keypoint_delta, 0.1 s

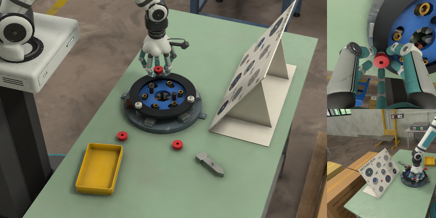R -44 1219 1521, 0 100 0, -91 0 -41, 44, tips 0 -30 146, 29 -10 146, 18 24 146, -18 24 146, -29 -10 146. Base. Camera 2108, -1 68 73, 100 2 0

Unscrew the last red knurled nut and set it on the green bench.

R500500500492500498509500502t500507500i494503500m497496500r503495500l506503500 B500500500
